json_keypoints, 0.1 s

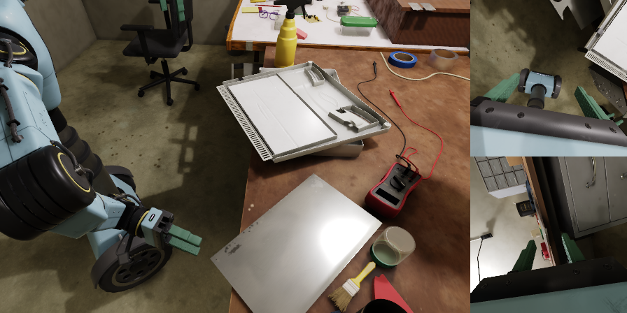R 175 -605 8, 54 -82 -20, -11 17 -98, 52. L 486 -11 294, 0 0 -100, 0 -100 0, 110. Camera 103 -872 592, 40 55 -74, 80 -60 -2
{"right": {"points": [110.3, -506.8, 31.7, 179.1, -610.8, 43.2, 171.5, -598.8, -27.4]}, "left": {"points": [486.4, -11.2, 413.8, 486.4, -76.2, 293.8, 486.2, 53.8, 293.8]}}

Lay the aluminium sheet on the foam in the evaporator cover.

{"right": {"points": [103.5, -509.6, 29.6, 173.9, -612.0, 41.6, 166.7, -601.8, -26.2]}, "left": {"points": [486.6, -11.2, 413.4, 486.6, -76.2, 293.3, 486.4, 53.8, 293.4]}}
